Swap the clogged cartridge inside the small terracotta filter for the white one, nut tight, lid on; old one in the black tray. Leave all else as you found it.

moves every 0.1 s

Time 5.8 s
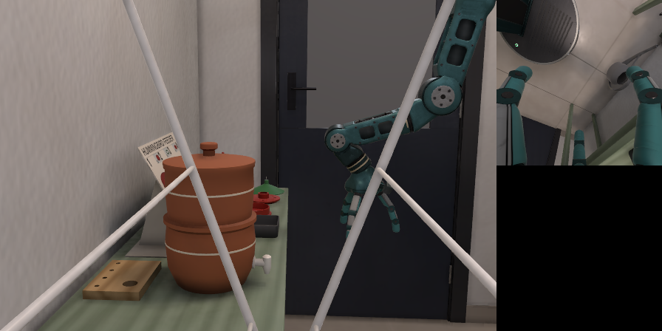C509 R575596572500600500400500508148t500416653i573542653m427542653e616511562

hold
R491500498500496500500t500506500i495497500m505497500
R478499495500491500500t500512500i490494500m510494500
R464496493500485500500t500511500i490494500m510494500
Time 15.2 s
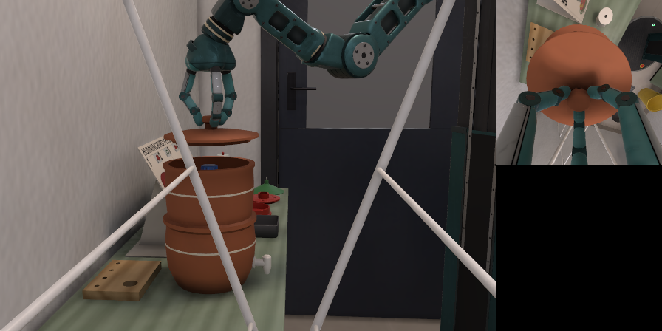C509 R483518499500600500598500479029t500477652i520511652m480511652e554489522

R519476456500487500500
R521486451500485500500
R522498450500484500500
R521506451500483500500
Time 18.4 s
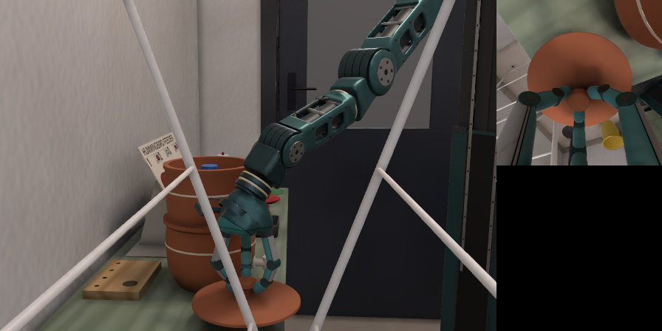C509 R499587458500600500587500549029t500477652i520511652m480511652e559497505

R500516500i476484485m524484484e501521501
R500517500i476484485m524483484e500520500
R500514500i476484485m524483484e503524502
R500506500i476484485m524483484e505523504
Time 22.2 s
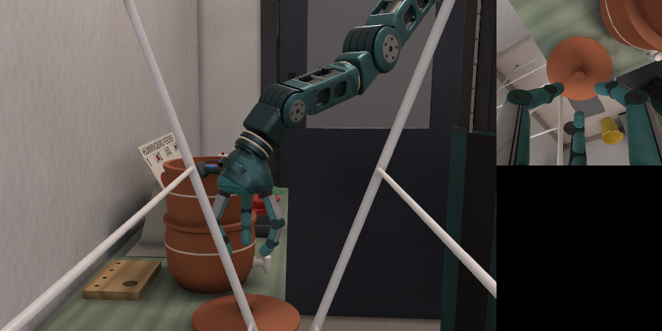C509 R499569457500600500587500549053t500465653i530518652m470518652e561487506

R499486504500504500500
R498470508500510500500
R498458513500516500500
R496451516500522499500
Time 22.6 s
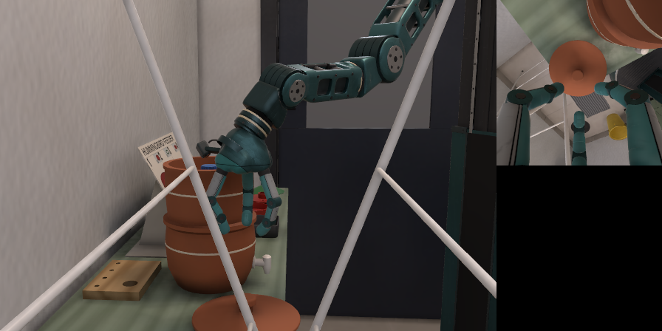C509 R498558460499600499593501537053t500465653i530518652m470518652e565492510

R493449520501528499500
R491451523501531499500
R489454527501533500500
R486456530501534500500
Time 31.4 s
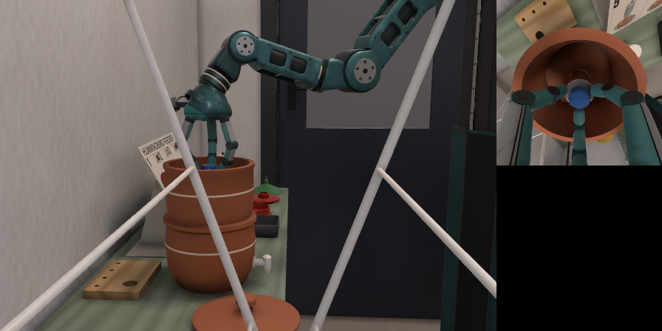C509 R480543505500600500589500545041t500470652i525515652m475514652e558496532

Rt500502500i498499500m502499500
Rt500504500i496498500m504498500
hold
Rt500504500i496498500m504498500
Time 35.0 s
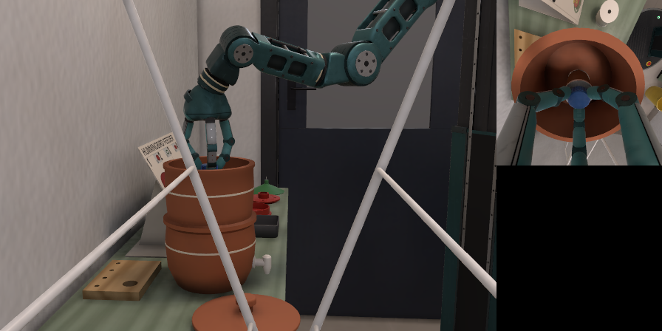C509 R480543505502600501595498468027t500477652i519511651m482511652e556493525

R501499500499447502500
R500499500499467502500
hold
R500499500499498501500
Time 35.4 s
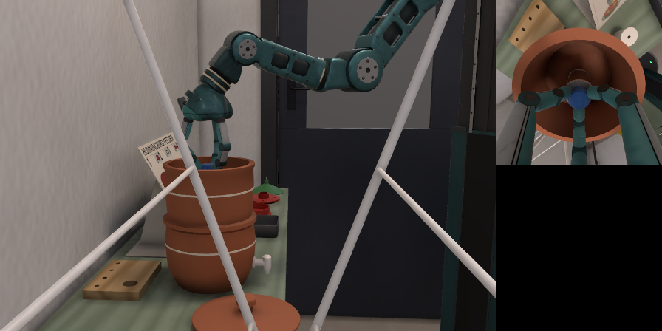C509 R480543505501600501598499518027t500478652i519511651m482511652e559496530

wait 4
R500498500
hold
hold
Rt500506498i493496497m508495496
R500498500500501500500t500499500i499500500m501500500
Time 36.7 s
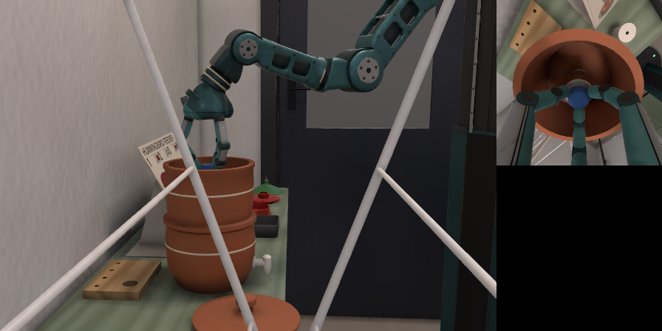C509 R481543505500600500600500502032t500475652i521512652m479512653e559496529

R500500499500555500500t500497500i503502500m497501500
R499500499500557500500m498501499
R499500499501556500500i502501500m497502500
R500500499501556501500i502501500
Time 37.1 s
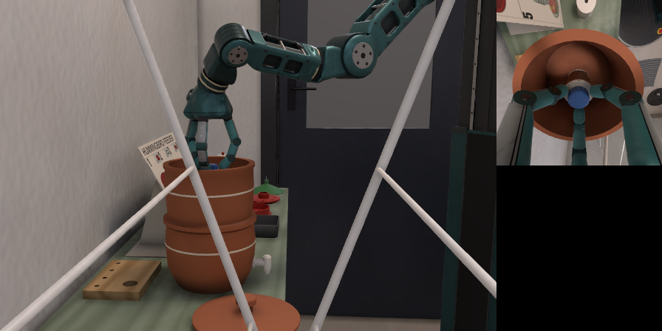C509 R481543505501600499569499427038t500472652i524514652m477513652e552487521

R500499500499557502500t500499500
R500499501497557504500
R501499501495556506500
R502499501493556507500
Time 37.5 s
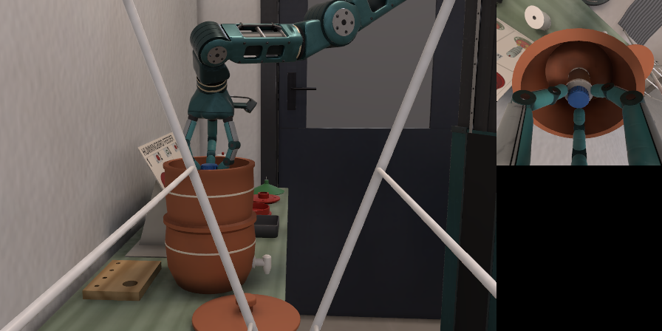C509 R481543505495600498500498400041t500471652i525514652m475514652e541472517

R501499501492556506500
R501498501491556504500
R500498501489556502500
R500499501489555500500
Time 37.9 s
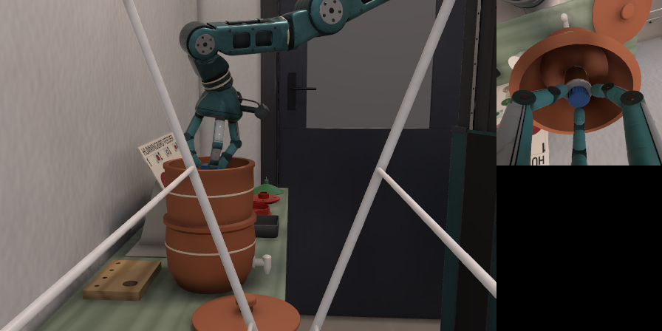C509 R481542505482598495419483443041t500471652i525514652m475514653e537467521

R500500501490555497500
R499501500490555495500
R498501500491556494500
R498502500493556492500
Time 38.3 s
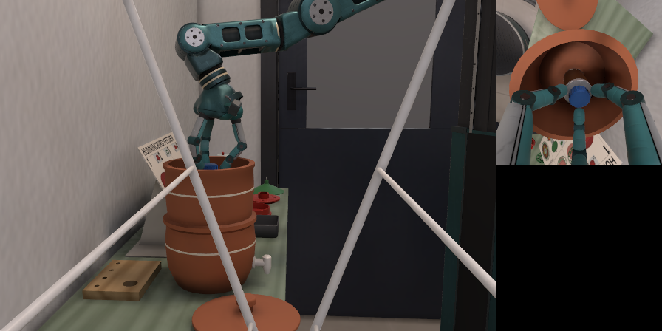C509 R481542505485599496404486525041t500471652i525514652m475514653e535467528

R498501499495556491500
R497500499497557491500
R498501500498557492500
R499501500499556495500
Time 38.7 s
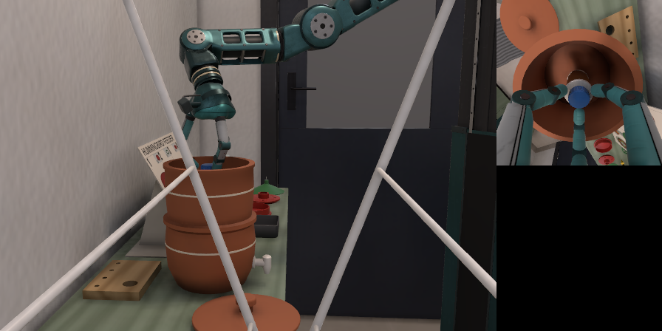C509 R480543505497600500455499589041t500471652i525514652m475514653e538475534

R500500500500556497500
R501500500500556499500
R501500500500557501500
R501501500500557501500
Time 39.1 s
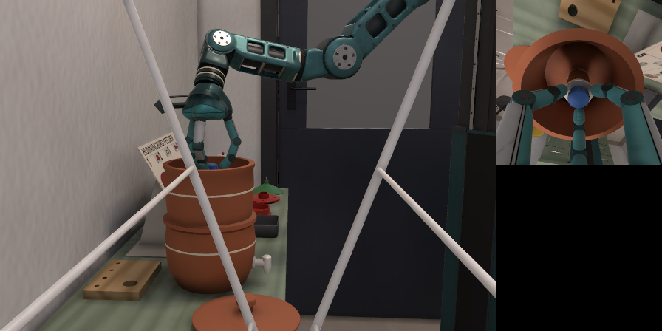C509 R480543506501600501538499593041t500471652i525514652m475514653e551491535

R501500499500556501500
R500500499500552501500
R500500499500533501500
hold
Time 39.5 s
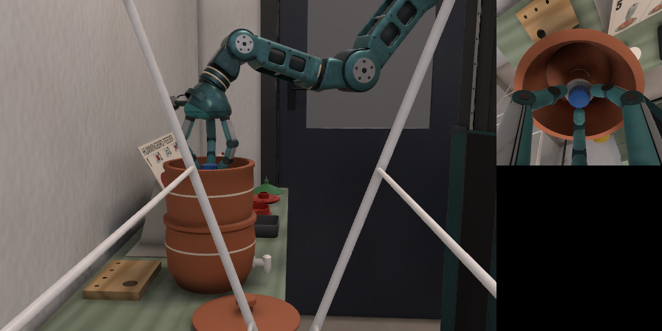C509 R480543505500600499589500546041t500471652i525514652m475514653e558496533

R500501500501502500500
hold
hold
hold
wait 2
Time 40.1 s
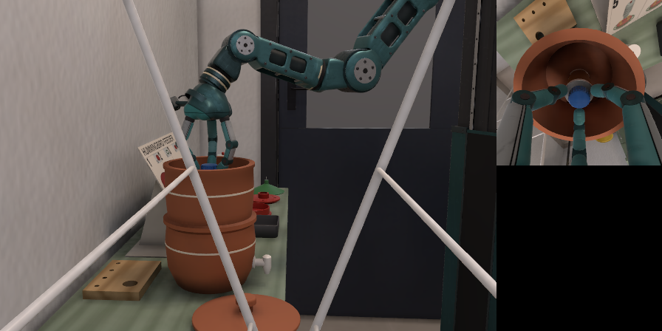C509 R481543505500600500590500544041t500471652i525514652m475514653e558496532

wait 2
Rt500504500i497498500m504497500
R501501500500499500500
Rt500504500i497498500m505497500
R500500500t500504500i496498500m505497500
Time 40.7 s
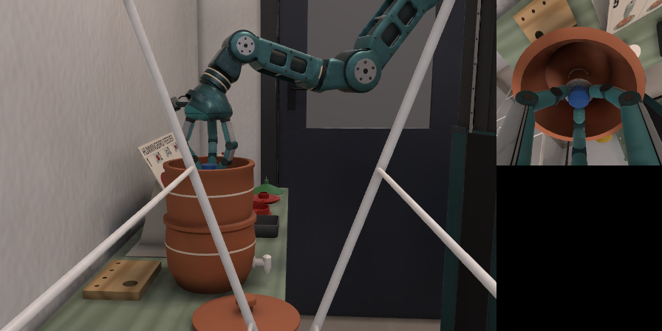C509 R481543505500600500589500545034t500475652i522513652m479512653e558497532

Rt500504500m505497500
R500500500500499500500t500499500i496498500m505497500
Rt500502499i497498499m504498498
R500500501500495500500t500508497i491495496m510494495
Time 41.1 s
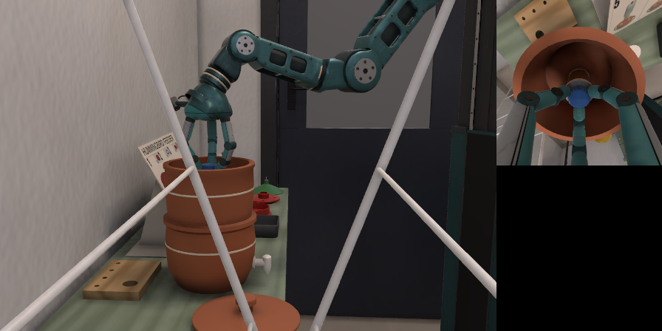C509 R481543505500600500589500546030t500475652i521512653m482511653e558497532

R500500501500476500500t500513495i486492492m515491491
R500500501500455500500t500513495i485491492m516491491
R500499501500445499500
R499499501500443499500t500512495
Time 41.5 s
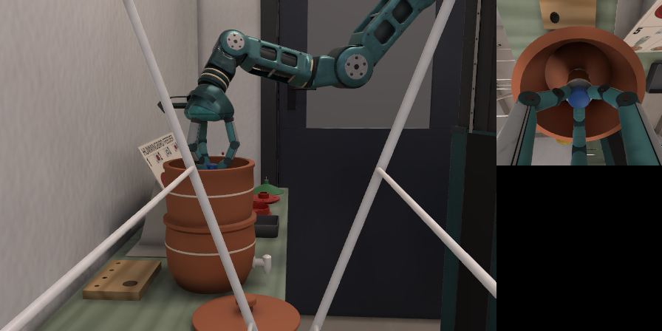C509 R481543505500600501550499586027t500477652i520511652m483510652e553493535

R499499500499443500500
R499499500499444500500
R500499500500443502500
R500499499500443505500
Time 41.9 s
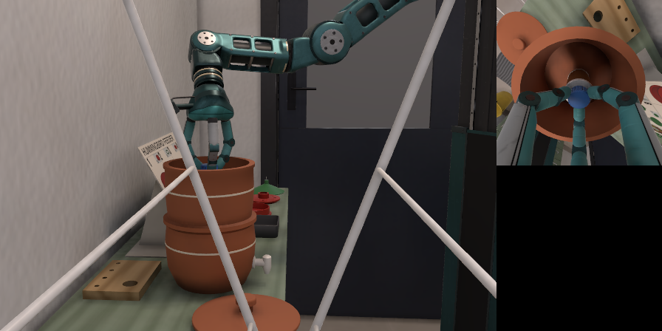C509 R481543506498600501468499595027t500478652i520511652m483510652e541480535

R501499499500443507500
R501498499501443509500
R502499499504443509500
R502499499506444508500
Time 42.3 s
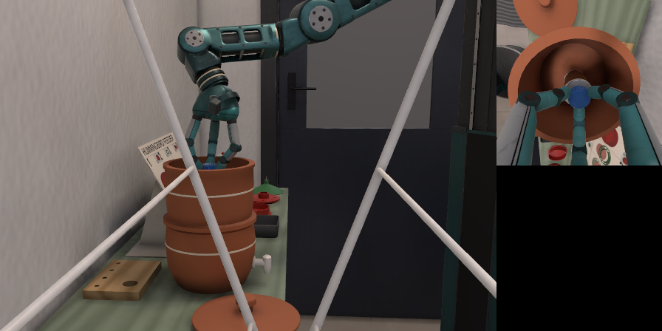C509 R481543506486599495408489538027t500478651i520512652m483510652e535469530

R501499498508444507500i485490492
R501499498509444506500
R501499498510444504500
R501499498511444502500
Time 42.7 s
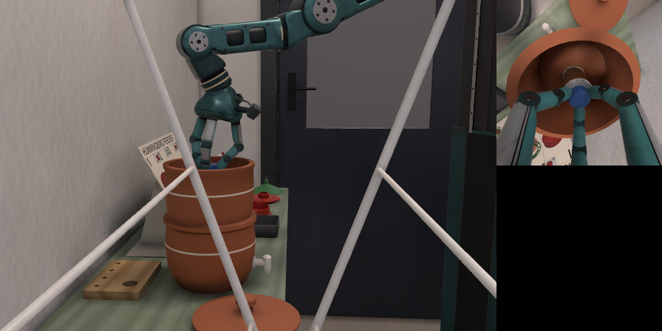C509 R480543506482598493412481456027t500479651i520512652m482510653e536467523

R500499498512444500500
R500499498511444498500
R501499498510443495500
R501499498509443494500
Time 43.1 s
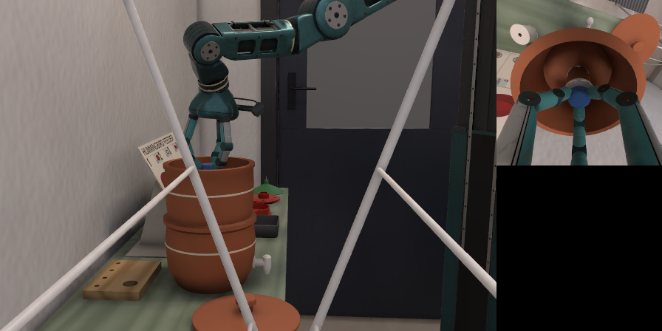C509 R480543505491600495475493403027t500478652i519511651m482511653e540470517

R501499499507443494500
R501499499505443496500
R501499500503443498500
R502499500501443500500
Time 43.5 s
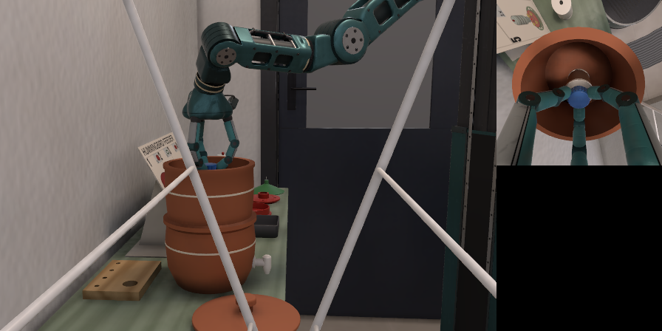C509 R480543505501600499547499412027t500477652i519511651m482510652e549484519

R502499501500443501500
R502499501500443501500
R501499501500443501500
R501499501500447501500
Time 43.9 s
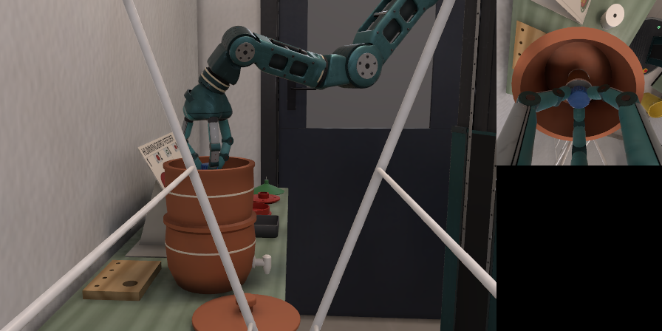C509 R481543505502600500598498478027t500477652i519511651m483510652e558495527

R500499501499467502500
hold
hold
hold
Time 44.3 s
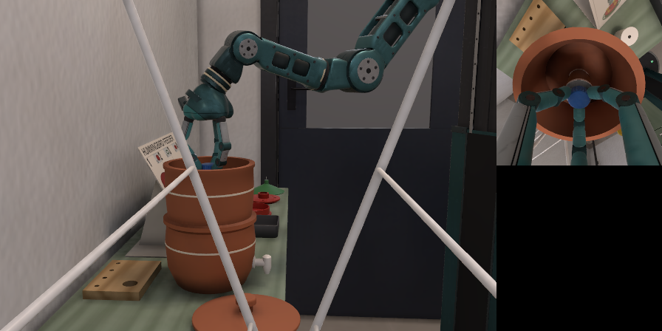C509 R481543505500600500598500518027t500477652i519511651m482510652e559496530

Rt500506498i493496497m508495496
Rt500499500i499500500m501500500
Ri501500500m499500500
R500499500500504500500t500498500i501501500m499501500
R501500500500524500500t500498500i502501500m499501500
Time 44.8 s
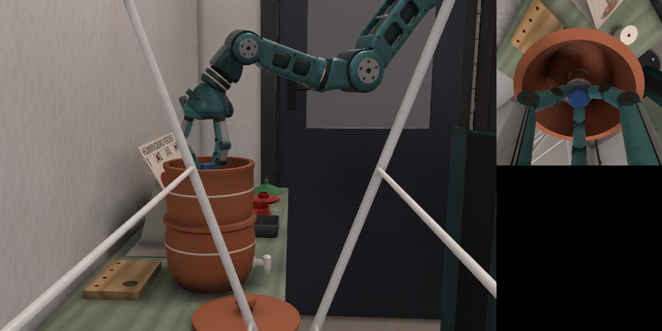C509 R481543505500600500599500510032t500475652i521512652m480511653e559496530

R501500500500545500500t500498500i502501500m498501500
R500500500500554500500t500496500i503501500m497502500
R499500499500556500500m498501499
R499500499501556500500t500499500m496502500
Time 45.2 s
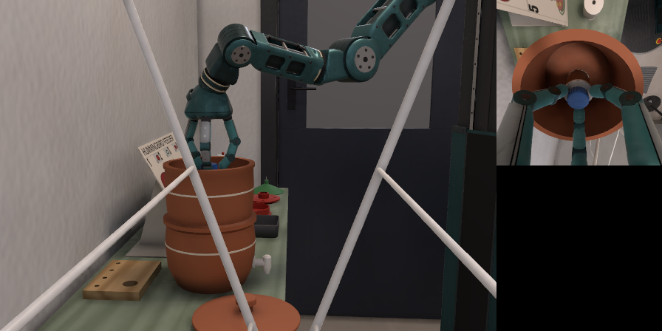C509 R481543505500600499576499435038t500471653i523513652m478513652e555491523

R500499499501556500500i501501501
R500499499499556502500t500500499
R500499500497556504500t500499500i501501501
R501499501495556506500
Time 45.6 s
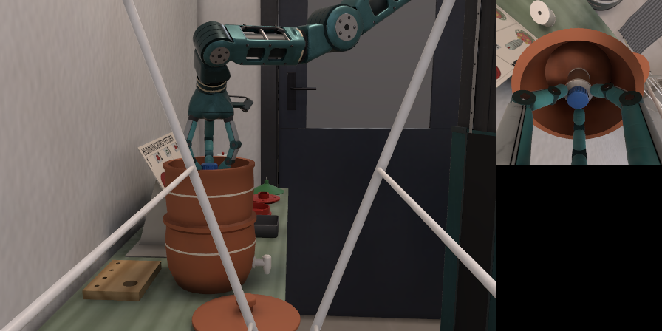C509 R481543505495600498502498400041t500471652i525514653m475514653e544476517

R501499502494556507500
R501500501492555506500
R501499501490555504500
R501499501490555502500
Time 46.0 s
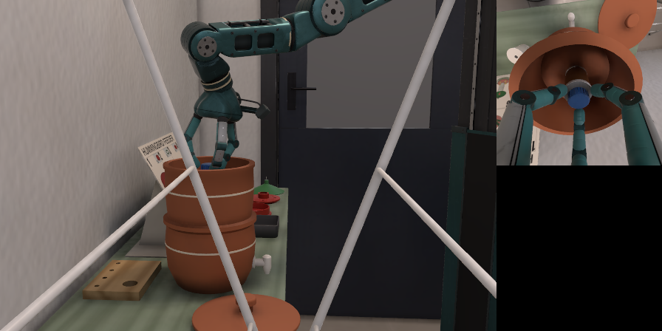C509 R481543505483598495428484433041t500470652i525514653m475514653e538468519

R500499501489555500500
R499500500489555498500
R499501500490555496500
R499500500492555494500
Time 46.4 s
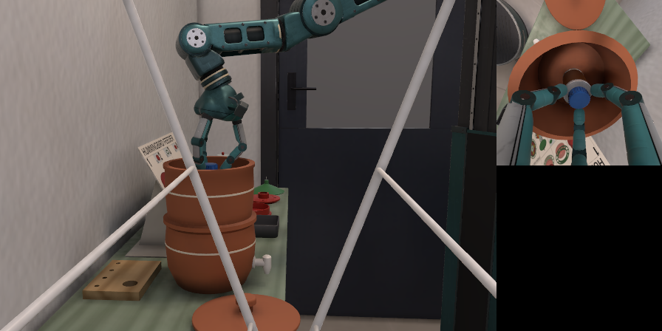C509 R481543505483599496402484511041t500470652i525514653m475514653e535467526

R499501501493555492500
R498500500494556491500
R498500500496556491500
R498500500498556492500
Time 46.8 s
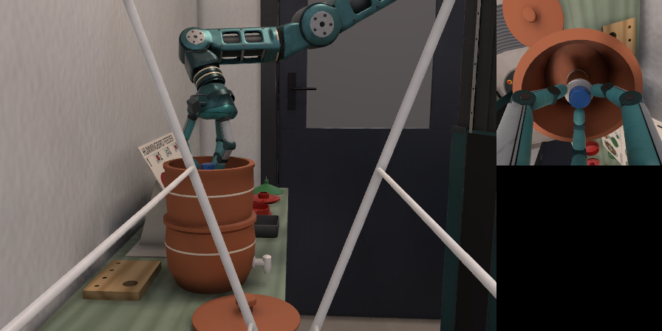C509 R481543505495600499443498582041t500470652i525514653m475514653e536473533

R499501499500556493500
R500501500500556496500
R500500500500556500500
R501500500500556501500
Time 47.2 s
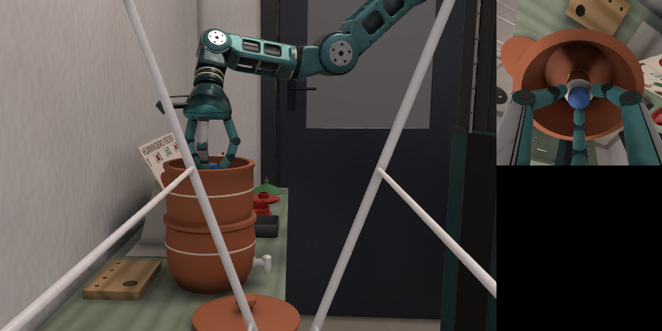C509 R480543505501600501513499599041t500470652i525514653m475514653e547487535

R501500500500556501500
R501500500500556501500
R500500499500552501500
R500500498500532501500
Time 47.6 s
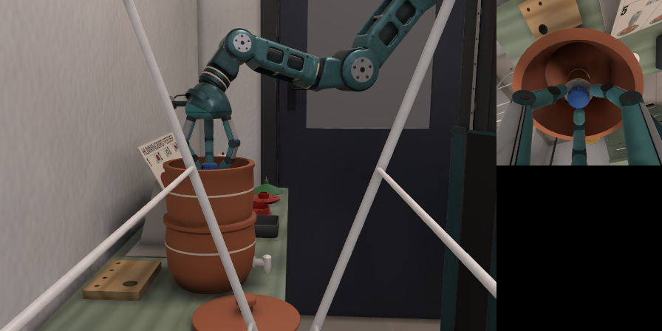C509 R480542505500600500585500553041t500470652i525514653m475514653e557496533

R500500499500511501500
hold
hold
hold
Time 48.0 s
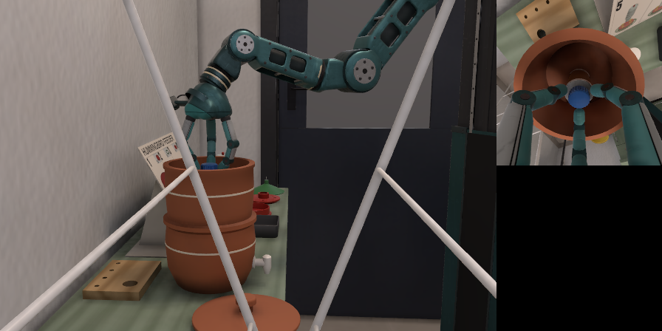C509 R481543505500600500587500549041t500470652i525514653m475514653e558497533

hold
Rt500505500i495497500m505497500
hold
R500500500500499500500t500505500i495497500m505497500
Rt500505500i495497500m505497500
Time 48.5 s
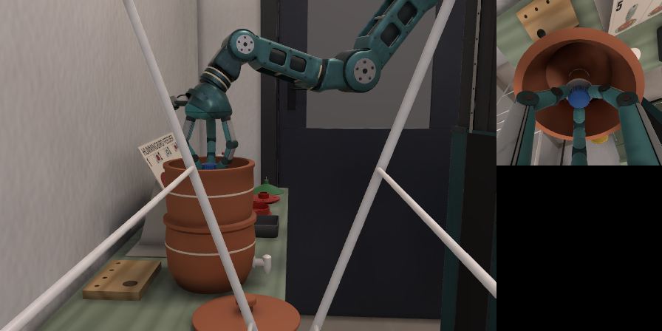C509 R481543505500600500587500550033t500475652i521512653m479512653e558497533

Rt500505500i499499499m505497500
Rt500501500i497498499m502499500
R500501500500499500500t500506497i491495496m507496496
R500501500500495500500t500510495i486492493m512493493
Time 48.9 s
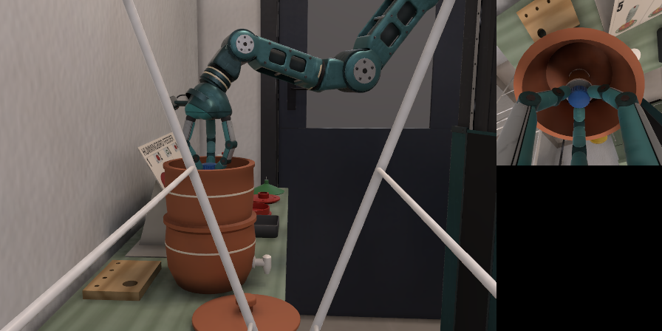C509 R481543505500600500586500551029t500477653i520512653m481511653e558496533

R500500500500476499500
R500500501501455499500
R500500500500446500500i486492493
R500500500499444500500t500511496i485491493m513493494
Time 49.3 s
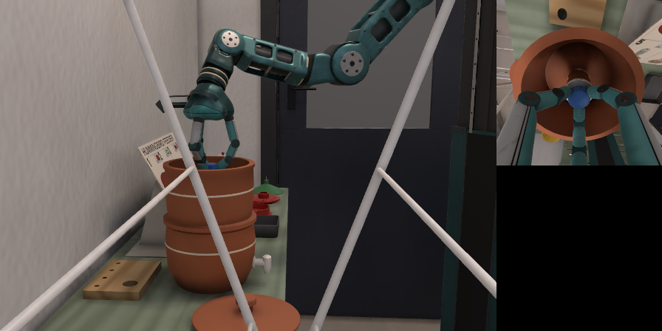C509 R481543505500600501537499593027t500477652i519511652m482510652e553493535

R499499500499444499500t500512495i483490492m515492493
R499499500500444500500t500513495i482490491m515491492
R500500499500444503500
R501499499500444506500
